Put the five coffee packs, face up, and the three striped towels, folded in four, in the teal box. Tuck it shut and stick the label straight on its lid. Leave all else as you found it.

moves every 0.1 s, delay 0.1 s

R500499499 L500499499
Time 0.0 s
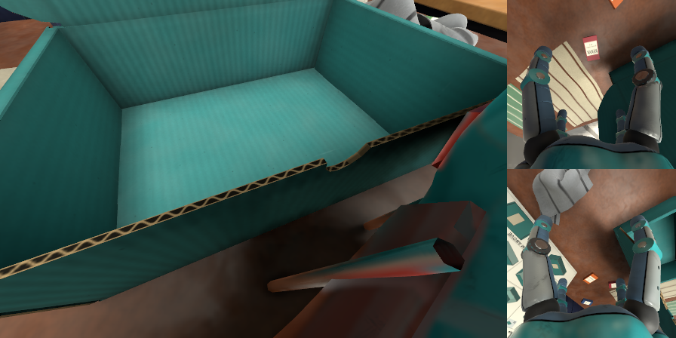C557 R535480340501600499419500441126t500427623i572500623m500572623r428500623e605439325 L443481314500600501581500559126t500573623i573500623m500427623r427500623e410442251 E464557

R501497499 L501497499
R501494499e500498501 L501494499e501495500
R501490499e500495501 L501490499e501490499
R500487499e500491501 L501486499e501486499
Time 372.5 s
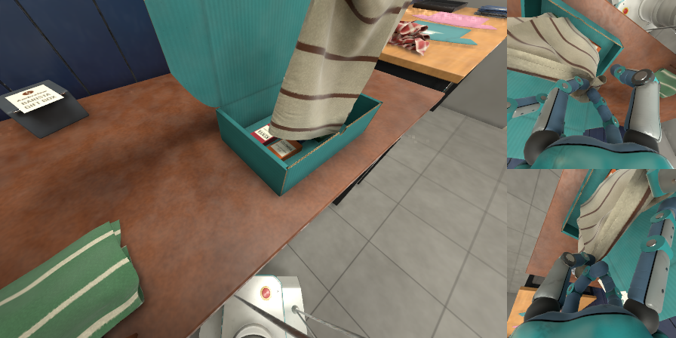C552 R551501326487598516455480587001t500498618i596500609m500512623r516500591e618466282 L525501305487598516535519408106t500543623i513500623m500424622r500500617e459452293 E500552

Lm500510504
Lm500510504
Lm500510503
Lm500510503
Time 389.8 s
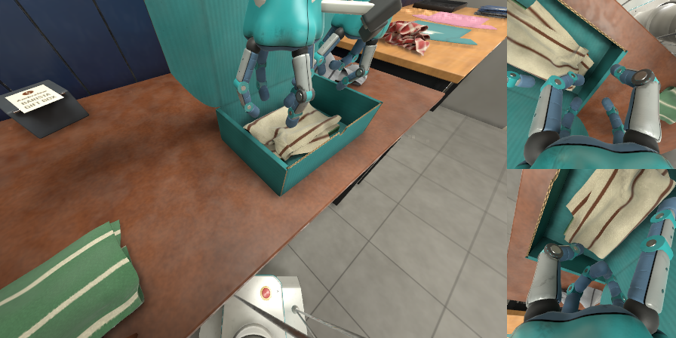C552 R540541336492599510454487588040t500477623i596500609m500530623r516500592e603487288 L509535305501600499542499409061t500543623i523500623m500469623r467500623e436472299 E500552

L498496497
hold
hold
hold
Rt500489501
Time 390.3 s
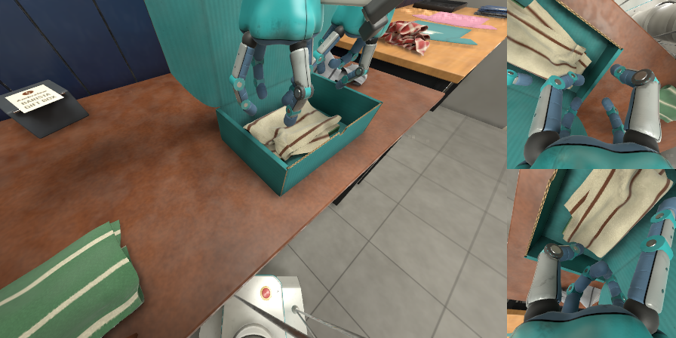C552 R540541336491599511453486587040t500477623i596500609m500530623r516500592e604487287 L508535305501600499542499409061t500543623i523500623m500469623r467500623e436472299 E500552

Rt500486503
Rt500485502
Rt500485501
Rt500485500
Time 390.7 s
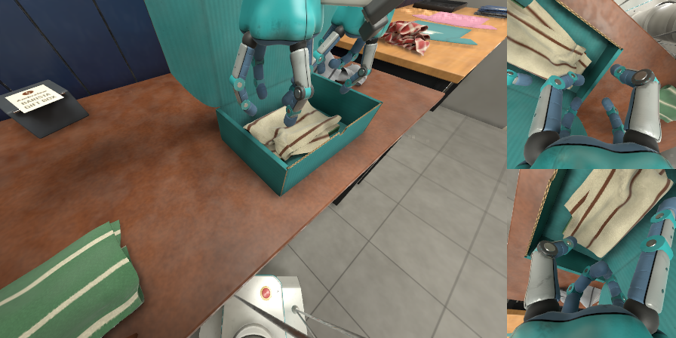C552 R540541336491599511454486587057t500459625i596500609m500530623r516500592e604487287 L508535305501600499542499409061t500543623i523500623m500469623r467500623e436472299 E500552

Rt500488500
Rt500491500
Rt500493500
Rt500494500
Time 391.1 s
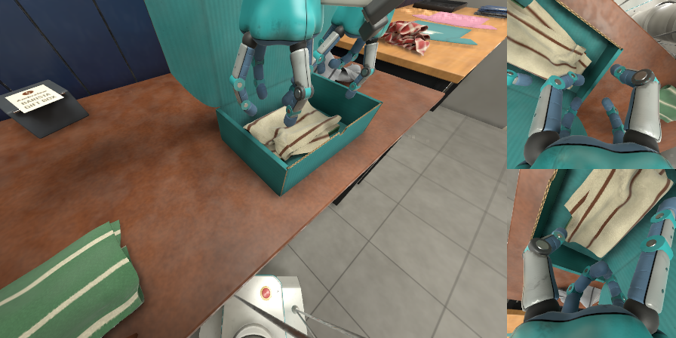C552 R540541336491599511453486587071t500446626i596500609m500530623r516500592e604487287 L508535305501600499542499409061t500543623i523500623m500469623r467500623e436472299 E500552

Rt500495500
Rt500495500
Rt500495500
Rt500495500
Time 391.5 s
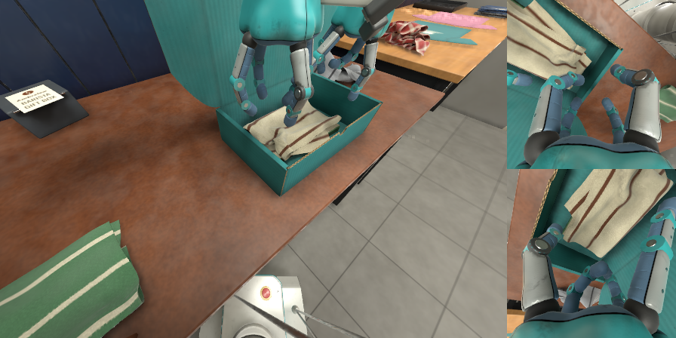C552 R540541336491599511453486587077t500439626i596500609m500530623r516500592e604487287 L508535305501600499542499409061t500543623i523500623m500469623r467500623e436472299 E500552

R497499499501499501500t500495499
R494499498503498502500t500495499
R492500497504497503500t500495499
R490501497505496503500t500496499
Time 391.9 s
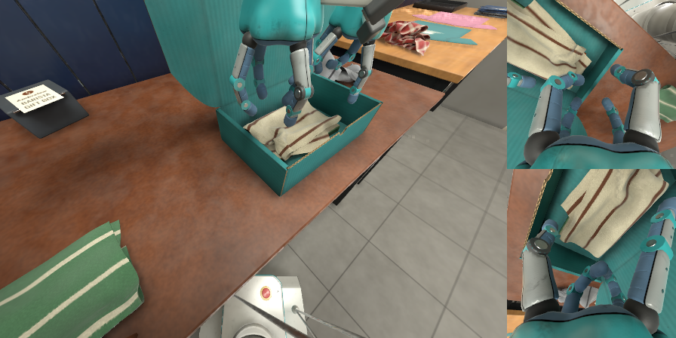C552 R538541335488598514452482586084t500432625i596500609m500530623r516500592e604487287 L508535305501600499542499409061t500543623i523500623m500469623r467500623e436472299 E500552

R488503496506495503500t500496499e502503498
R486505495507495504500t500496499
R489508496506496504500
R492510497504496503500t500496499
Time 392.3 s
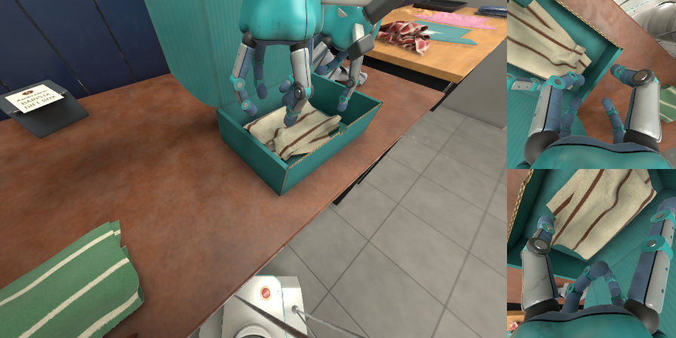C552 R532544334482596522447472580089t500428623i596500609m500530623r516500592e605490286 L508535305501600499542499409061t500543623i523500623m500469623r467500623e436472299 E500552

R495512498t500496499
R498514499t500497499
R501515499501500500500
R502514498
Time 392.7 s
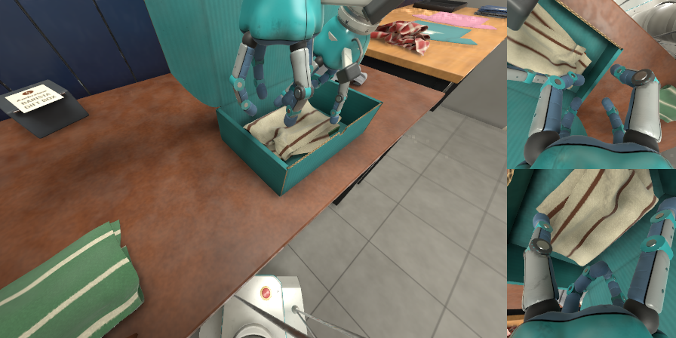C552 R531551334481595524446469578093t500424622i596500609m500530623r516500592e604494285 L508535305501600499542499409061t500543623i523500623m500469623r467500623e436472299 E500552

R501512497
R501510498
R501508498
R501505498
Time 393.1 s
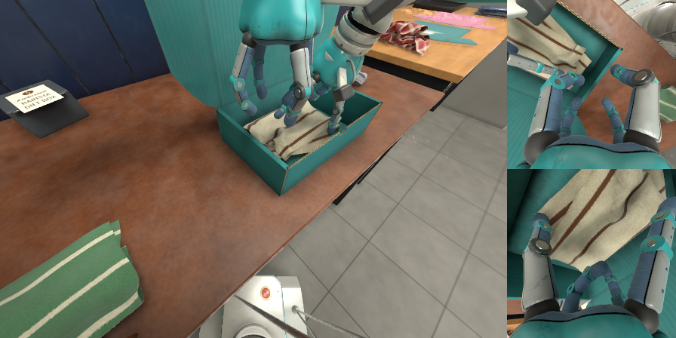C552 R532556333481595524446469578093t500424622i596500609m500530623r516500592e604496283 L508535305501600499542499409061t500543623i523500623m500469623r467500623e436472299 E500552

hold
hold
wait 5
R499498499
R497500499
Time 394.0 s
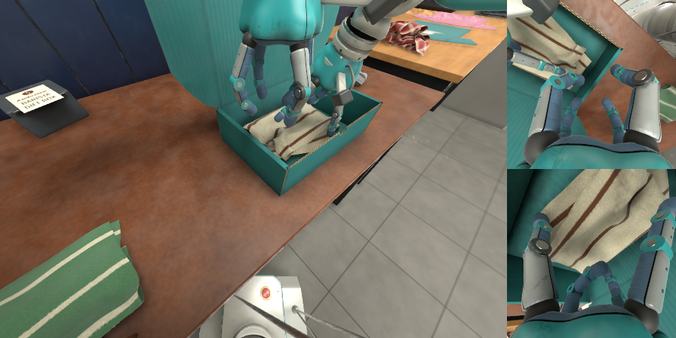C552 R532557333481595524446469578093t500424622i596500609m500530623r516500592e604497283 L508535305501600499542499409061t500543623i523500623m500469623r467500623e436472299 E500552

R496502499
R496502499
R496502499
R497503499
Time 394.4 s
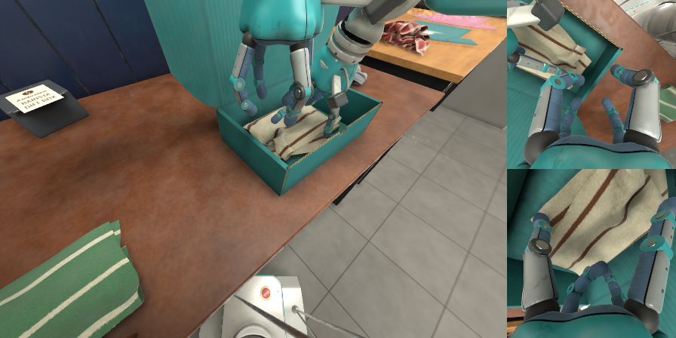C552 R530558333481595524446469578093t500424622i596500609m500530623r516500592e602498284 L508535305501600499542499409061t500543623i523500623m500469623r467500623e436472299 E500552

R497503499
R498503499
R499504499
R499504499
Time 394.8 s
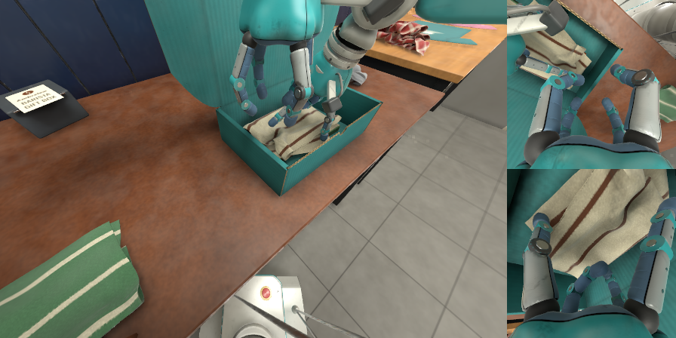C552 R529560333481595524446469578093t500424622i596500609m500530623r516500592e601499284 L508535305501600499542499409061t500543623i523500623m500469623r467500623e436472299 E500552

R500504499
R500504499
R500504499
R500504499
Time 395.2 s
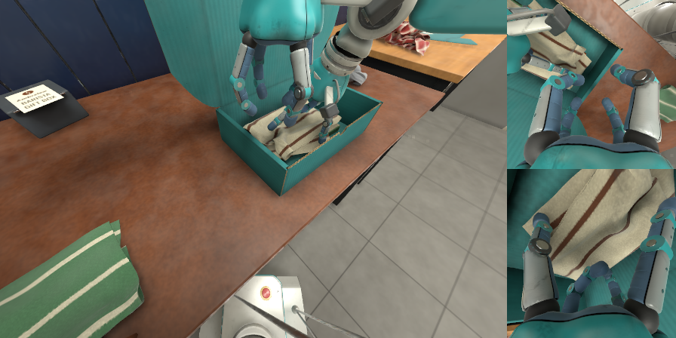C552 R529563333481595524446469578093t500424622i596500609m500530623r516500592e601500283 L508535305501600499542499409061t500543623i523500623m500469623r467500623e436472299 E500552

R500504499
R500504499
R500503499
hold
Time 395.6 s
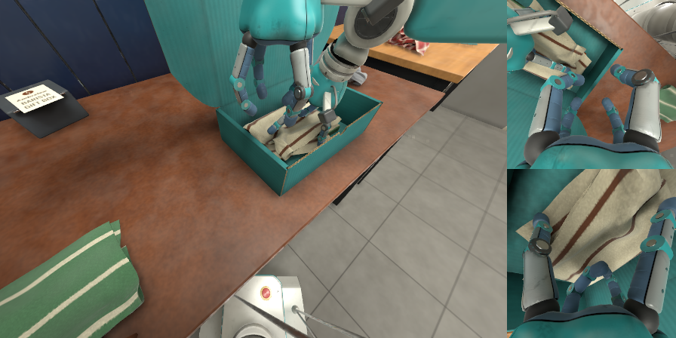C552 R529565333481595524446469578093t500424622i596500609m500530623r516500592e600501283 L508535305501600499542499409061t500543623i523500623m500469623r467500623e436472299 E500552

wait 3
R499499500
R499500501
R499500501
R499500501
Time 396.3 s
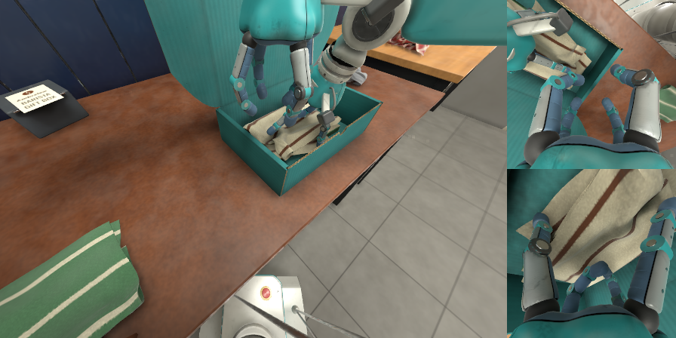C552 R528565333481595524446469578093t500423622i596500609m500530623r516500592e600502283 L508535305501600499542499409061t500543623i523500623m500469623r467500623e436472299 E500552

R500501500
R500501499
R500501499
hold
Rt500499500
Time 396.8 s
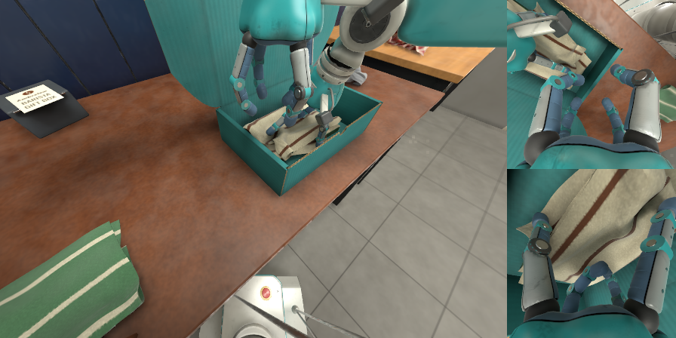C552 R528566333481595524445470578093t500423622i596500609m500530623r516500592e599502283 L508535305501600499542499409061t500543623i523500623m500469623r467500623e436472299 E500552

Rt500498499
Rt500498498
hold
Rt500499499
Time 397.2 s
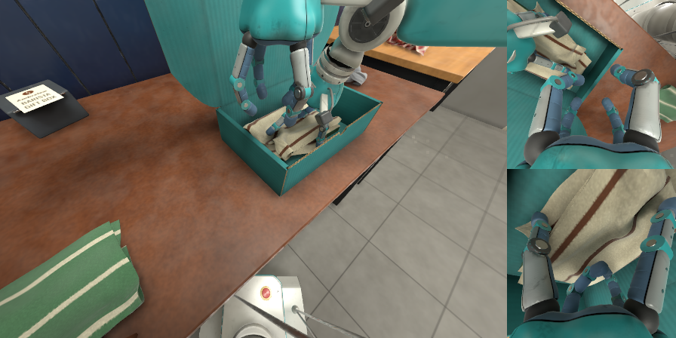C552 R528566333481595524445470578094t500422621i596500609m500530623r516500592e599502283 L508535305501600499542499409061t500543623i523500623m500469623r467500623e436472299 E500552

R502500499t500501501
R504501499
R500499499500500500500
Rt500499500
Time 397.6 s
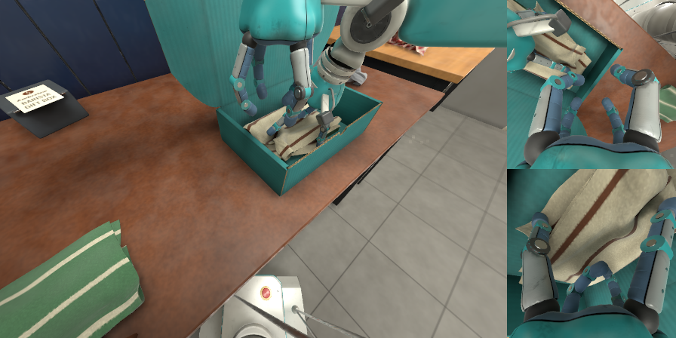C552 R528566333481595523446470578093t500423622i596500609m500530623r516500592e599502283 L508535305501600499542499409061t500543623i523500623m500469623r467500623e436472299 E500552

Rt500499500
Rt500501500
R500499499t500502501
hold
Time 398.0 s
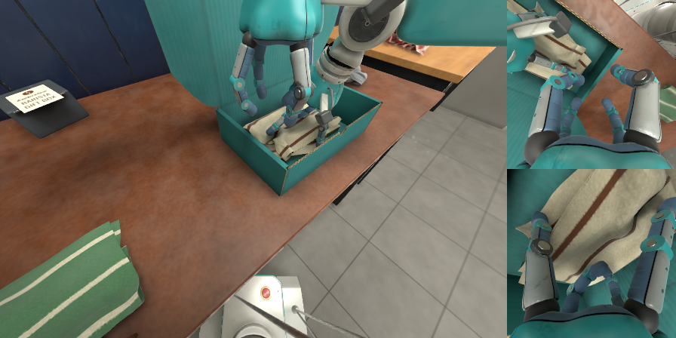C552 R528566333481595523445470578094t500423622i596500609m500530623r516500592e599502283 L508535305501600499542499409061t500543623i523500623m500469623r467500623e436472299 E500552

R502500499
R504500499t500501500
R506500500
R508500501
R508500502
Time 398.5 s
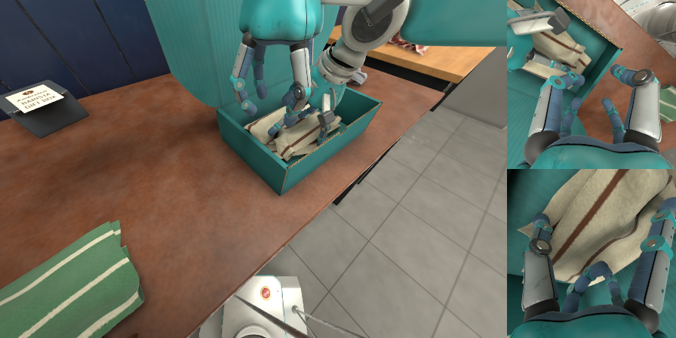C552 R530566334481595523446470578092t500424622i596500609m500530623r516500592e601501283 L508535305501600499542499409061t500543623i523500623m500469623r467500623e436472299 E500552

R508500504
R509500506
R510500507
R510500507
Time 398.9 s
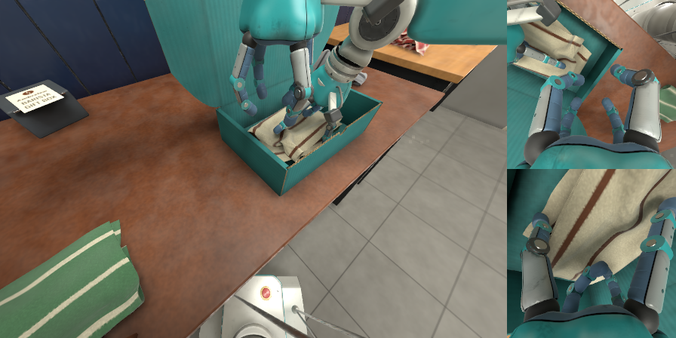C552 R533566336481595523446470578093t500423622i596500609m500530623r516500592e602501282 L508535305501600499542499409061t500543623i523500623m500469623r467500623e436472299 E500552

R510500507
R509500506t500498500
R508500506t500499500
R507500505t500498499
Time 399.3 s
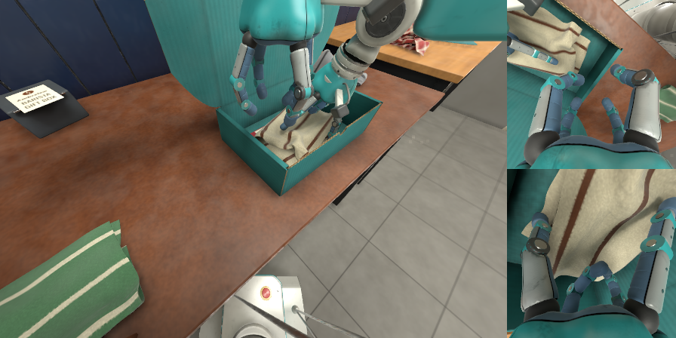C552 R537566338481595523446470579095t500422621i596500609m500530623r516500592e603500282 L508535305501600499542499409061t500543623i523500623m500469623r467500623e436472299 E500552

R505501503t500501500
hold
Rt500502500
Rt500503501
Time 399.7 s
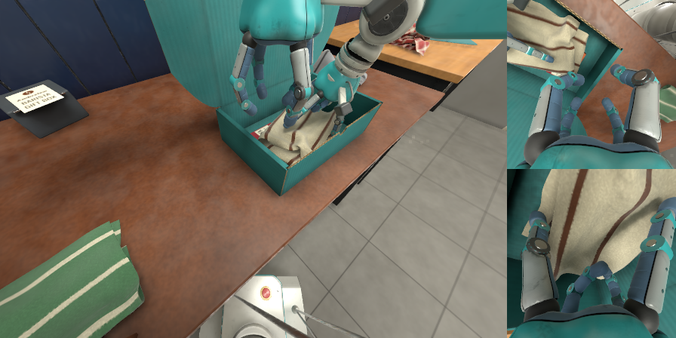C552 R538566339481596523446470579096t500421621i596500609m500530623r516500592e603500282 L508535305501600499542499409061t500543623i523500623m500469623r467500623e436472299 E500552

hold
R501499500
R501495500t500507504
R501490500
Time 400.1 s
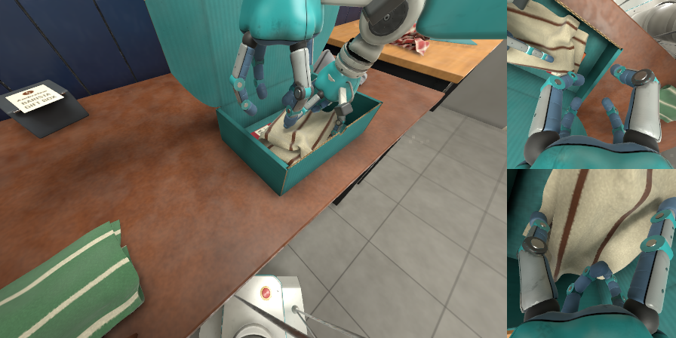C552 R539566339481596523446471579093t500423622i596500609m500530623r516500592e604500282 L508535305501600499542499409061t500543623i523500623m500469623r467500623e436472299 E500552

R500485500t500501501
R500482499t500497499
R500488499
hold
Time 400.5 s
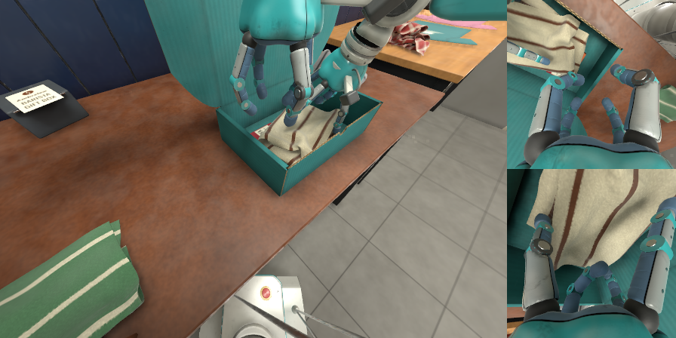C552 R539560340481595524445470578093t500424622i596500609m500530623r516500592e605497282 L508535305501600499542499409061t500543623i523500623m500469623r467500623e436472299 E500552

R500498499
hold
Rt500501500
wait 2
R500495499t500499500 L500499499500499500500
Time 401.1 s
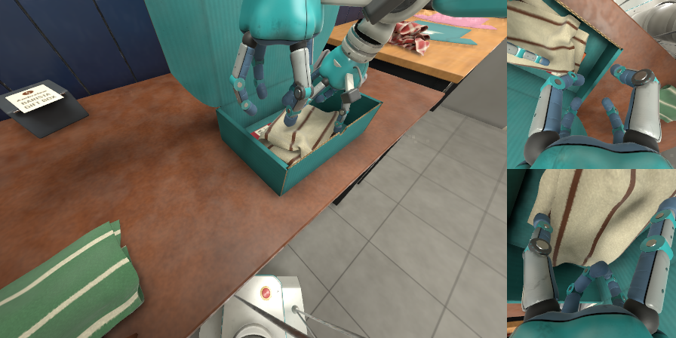C552 R539560340481595523446470578092t500424622i596500609m500530623r516500592e605497282 L508535305501600499542499409061t500543623i523500623m500469623r467500623e436472299 E500552

R500490499499501499500 L500499500500498500500
R501485499498501499500 L500499500501496500500
R501482498498501499500t500501500 L500500501501495501500
R502478498498502498500 L501502502501495501500
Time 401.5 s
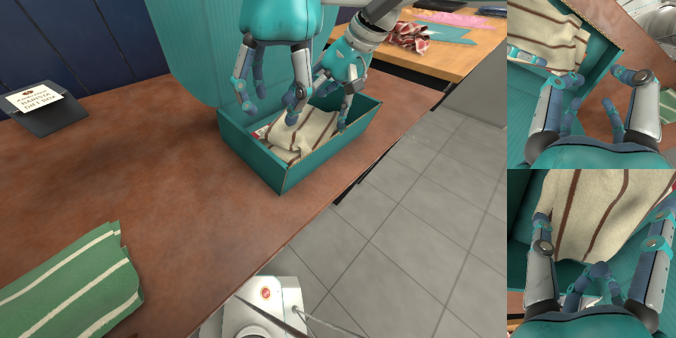C552 R539555339482596522446472580093t500424623i596500609m500530623r516500592e606494283 L508535305500600500547500412061t500543623i523500623m500469623r467500623e436472299 E500552

R502476498497502498500 L502503503500494500500
R503475499496502497500 L503505505500494500500
R504475500495503497500t500499500 L504507507500494500500
R505476501495503497500 L507510510500495500500
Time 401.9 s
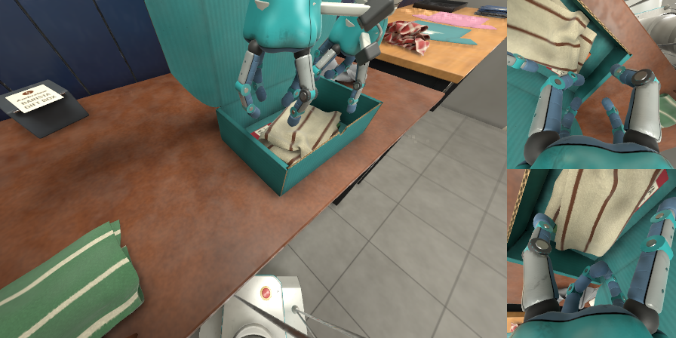C552 R541544339487598516448479583093t500424622i596500609m500530623r516500592e605489286 L509538308500600500555500416061t500543623i523500623m500469623r467500623e438474298 E500552

R505478501496503497500 L510513512501495500500
R505479502496503497500t500501500 L511514513501495500500
R506481502496503497500 L511514513500496500500
R505485501496502498500 L509512511500497500500
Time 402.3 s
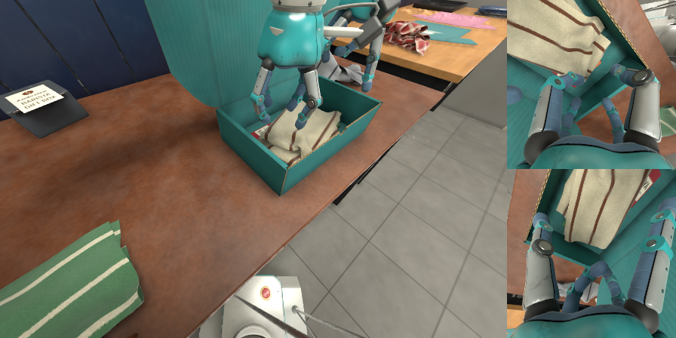C552 R543536340492599510451487586092t500424623i596500609m500530623r516500592e604483288 L514544314500600500561500420061t500543623i523500623m500469623r467500623e445477297 E500552

R504489501497502498500 L508510509501498500500
R503492501498502498500t500499500 L506507507501498500500
R502493500 L504505505
hold
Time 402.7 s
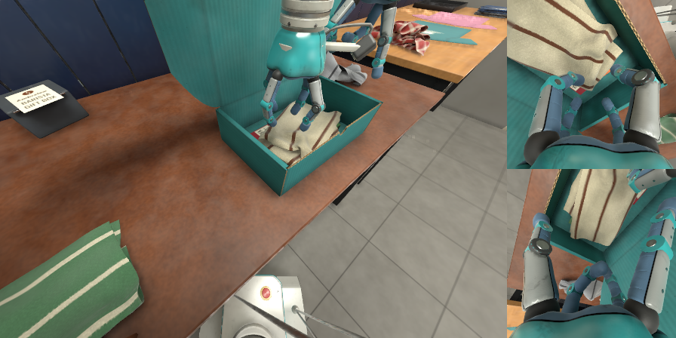C552 R545532341494600507453491588093t500423622i596500609m500530623r516500592e603481289 L517548317499600500563500422061t500543623i523500623m500469623r467500623e449480296 E500552

Rt500501500
L500498499
R500499500
hold
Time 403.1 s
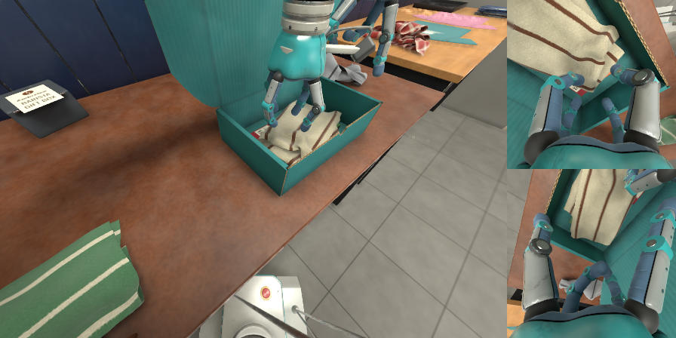C552 R545532341494600507453491588092t500424622i596500609m500530623r516500592e603481289 L517549317500600500563500422061t500543623i523500623m500469623r467500623e449480296 E500552

Rt500499500 L500499499
L500501500
L501504500
Rt500501500 L501506500500499500500
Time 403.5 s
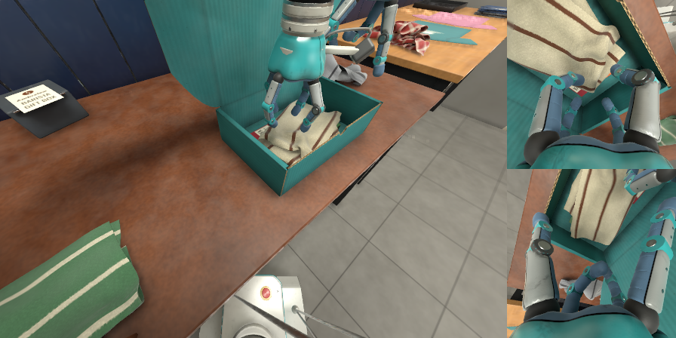C552 R545532341494600507453491588093t500423622i596500609m500530623r516500592e603481289 L517550318500600500563500422061t500543623i523500623m500469623r467500623e450480295 E500552

L501508500
L501510501500499499500
L502511501
Rt500499500 L501512502500499500500
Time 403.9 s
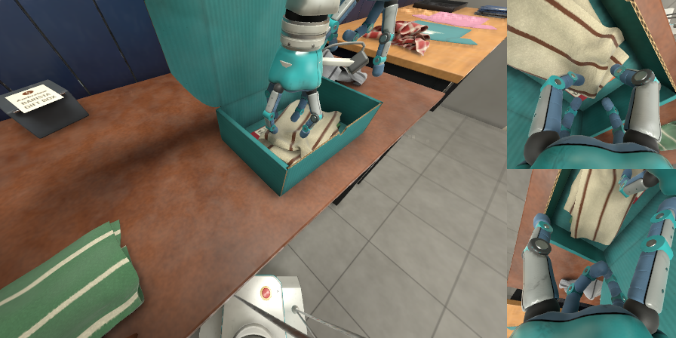C552 R545532341494600507453491588092t500424622i596500609m500530623r516500592e603481289 L518554318500600500564500423061t500543623i523500623m500469623r467500623e451483294 E500552

L501512502
L502510501500499500500
L501508501
Rt500501500 L501506500501499500500
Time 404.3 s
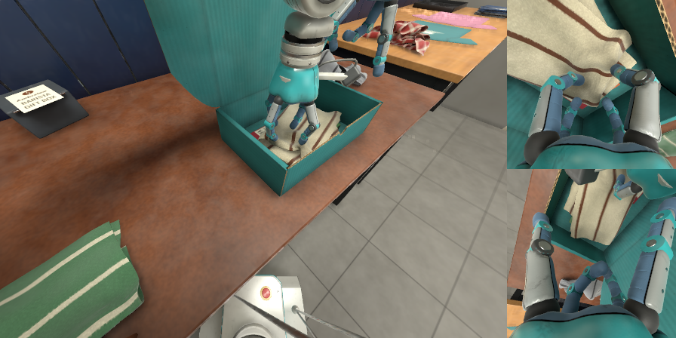C552 R545532341494600507453491588093t500423622i596500609m500530623r516500592e603481289 L518560319500600500565500424061t500543623i523500623m500469623r467500623e454486293 E500552

L501504500
hold
Rt500499500
hold
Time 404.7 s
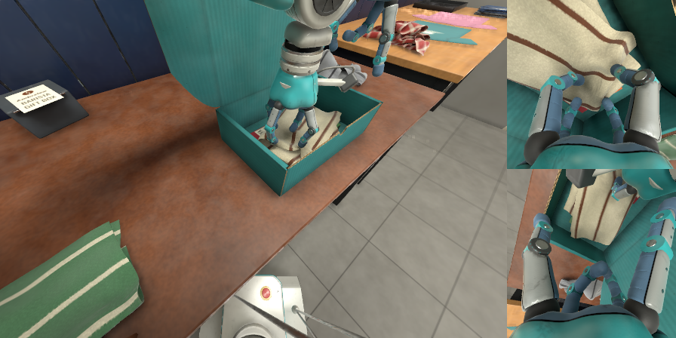C552 R545532341494600507453491588093t500424622i596500609m500530623r516500592e603481289 L519561320500600500566500424061t500543623i523500623m500469623r467500623e454487292 E500552

hold
Rt500501500 L500499499
L500500499
Rt500501500
L500500499
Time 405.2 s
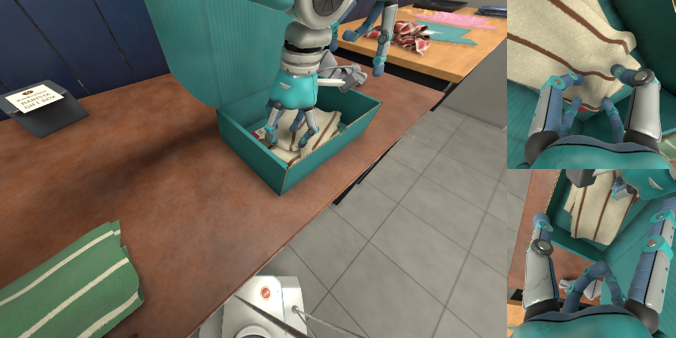C552 R545532341494600507453491588092t500424623i596500609m500530623r516500592e603481289 L519561320500600500566500424061t500543623i523500623m500469623r467500623e454487292 E500552

Rt500499500 L500500499
L500500499
L500500499
Rt500501500 L500500499
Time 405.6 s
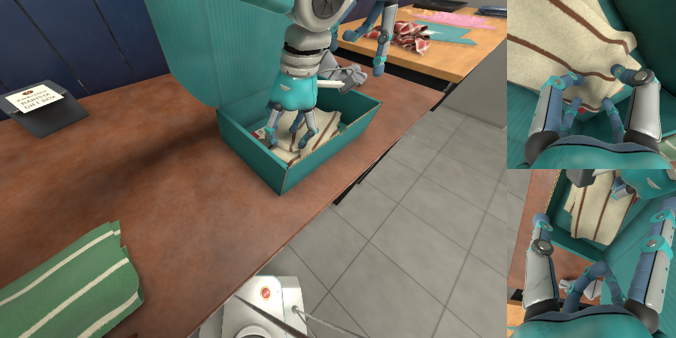C552 R545532341494600507453491588093t500423622i596500609m500530623r516500592e603481289 L519562320500600500566500424061t500543623i523500623m500469623r467500623e454487292 E500552

L500500500
L500500500
L500500499
Rt500499500 L500500498
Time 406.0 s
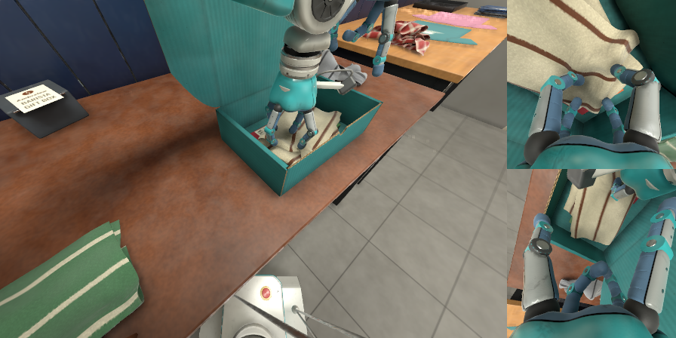C552 R545532341494600507453491588092t500424623i596500609m500530623r516500592e603481289 L519562320500600500566500424061t500543623i523500623m500469623r467500623e455488292 E500552

L500500499
L500500499
Rt500501500 L500500499
hold
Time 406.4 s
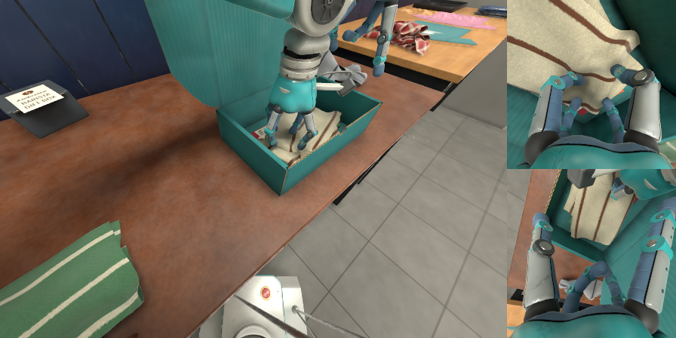C552 R545532341494600507453491588093t500423623i596500609m500530623r516500592e603481289 L519563320500600500566500424061t500543623i523500623m500469623r467500623e455488292 E500552

hold
hold
Rt500499500 L500500499
L500501499
L499502499
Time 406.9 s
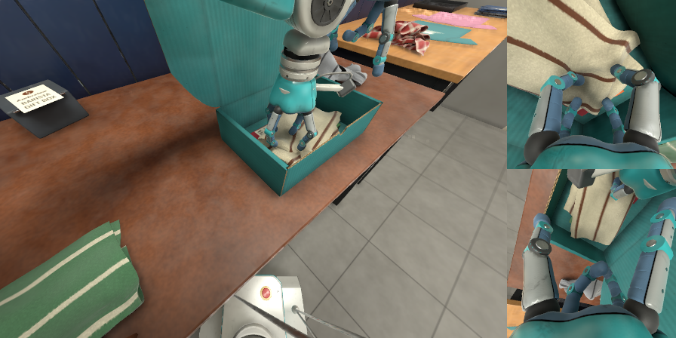C552 R545532341494600507453491588093t500424622i596500609m500530623r516500592e603481289 L519563320500600500566500424061t500543623i523500623m500469623r467500623e455488292 E500552

Rt500501500 L499502499499500500500
L500502499
L500502499
L500498499
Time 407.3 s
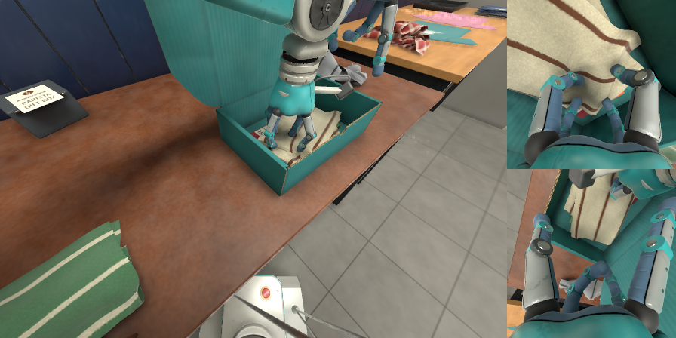C552 R545532341494600507453491588092t500425623i596500609m500530623r516500592e603481290 L519565320500600500566500424061t500543623i523500623m500469623r467500623e455489291 E500552

Rt500499500
hold
hold
hold
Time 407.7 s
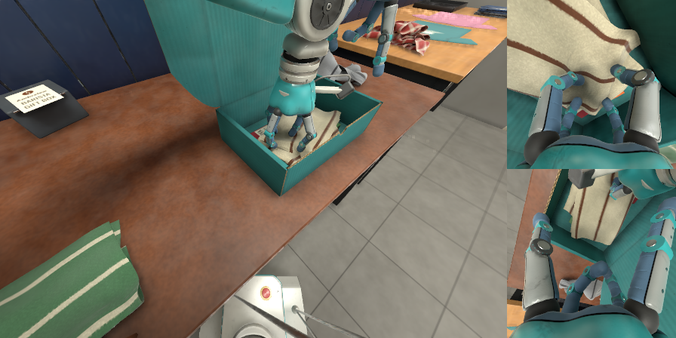C552 R545532341494600507453491588093t500423622i596500609m500530623r516500592e603481290 L519564320500600499565500424061t500543623i523500623m500469623r467500623e455489291 E500552

Rt500501500
L499499500
L496500501500502500500
L493500502501505500500
Rt500499500 L492499502501506500500
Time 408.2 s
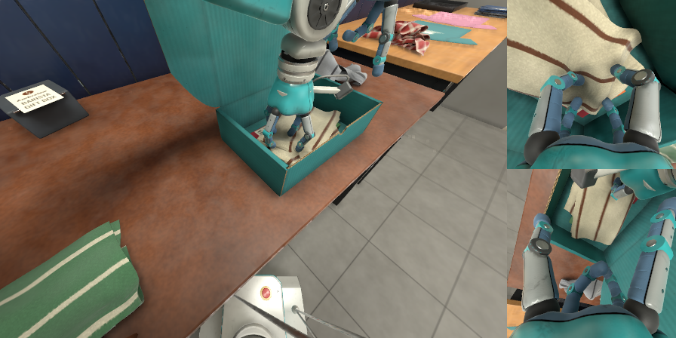C552 R545532341494600507453491588092t500425623i596500609m500530623r516500592e602481290 L517564320500600500563500422060t500543623i523500623m500470622r467500623e454489292 E500552

L492499503500505500500
L492500503500505500500
Rt500501500 L492500502500506500500
L492499503500506500500
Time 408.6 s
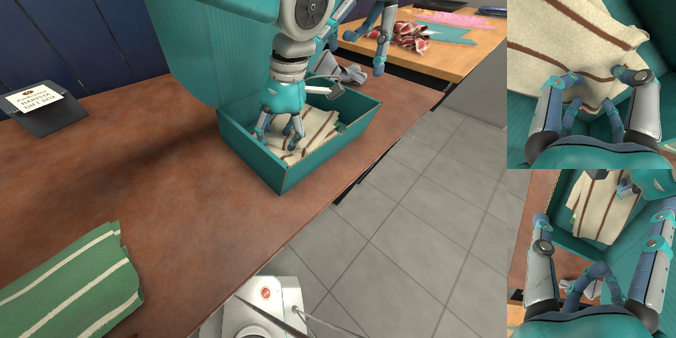C552 R545532341494600507453491588092t500424623i596500609m500530623r516500592e602481290 L514565322500600500556500417060t500543623i523500623m500470622r467500623e451488293 E500552

L492499503500506500500
L492500503500506500500
Rt500499500 L492500503500506500500
L492500503500506500500
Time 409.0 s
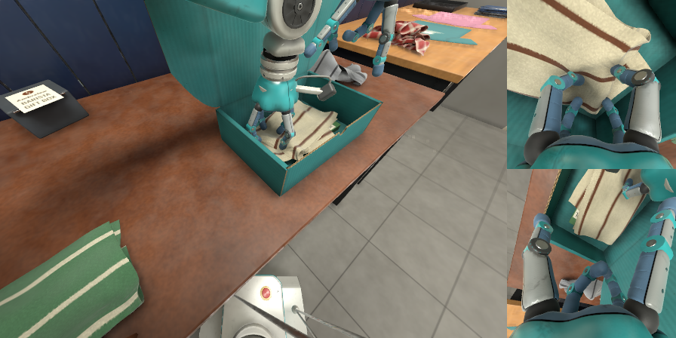C552 R545532341494600507453491588092t500424622i596500609m500530623r516500592e603481290 L510565323500600500548500412060t500543623i523500623m500470622r467500623e448488294 E500552

L493500502500506500500
L496499501500504500500
Rt500501500 L498499500
hold
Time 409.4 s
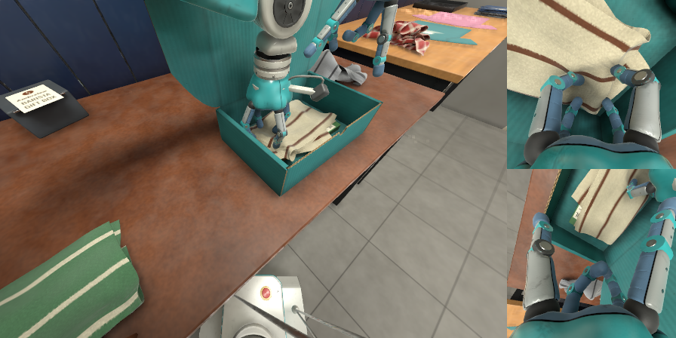C552 R545532341494600507453491588092t500424623i596500609m500530623r516500592e603481289 L508565324500600500542500409060t500543623i523500623m500470622r467500623e446488294 E500552

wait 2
Rt500499500
hold
L500494499
Rt500501500 L501487498
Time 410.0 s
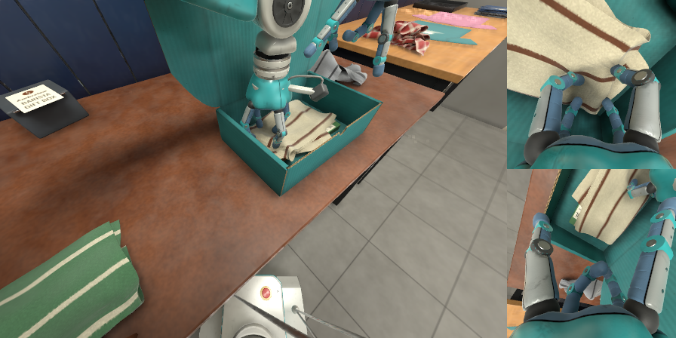C552 R545532341494600507453491588093t500423622i596500609m500530623r516500592e603481289 L508564324500600500543500410060t500543623i523500623m500470623r467500623e446487294 E500552

L502479498
L503474496
L503470492
Rt500499500 L503469488
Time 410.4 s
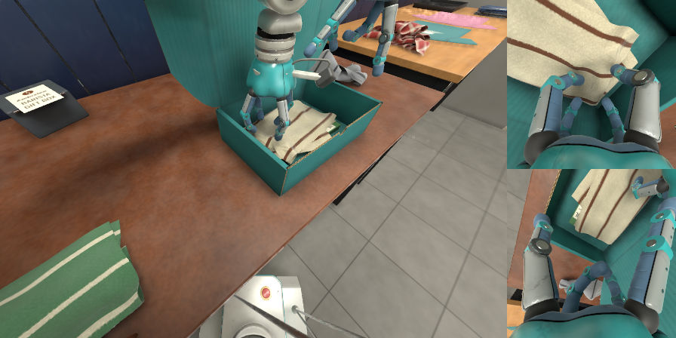C552 R545532341494600507453491588092t500425623i596500609m500530623r516500592e603481289 L509555323500600501543500410061t500543623i523500623m500469623r467500623e444481296 E500552

L502479491
L501492496
hold
Rt500501500
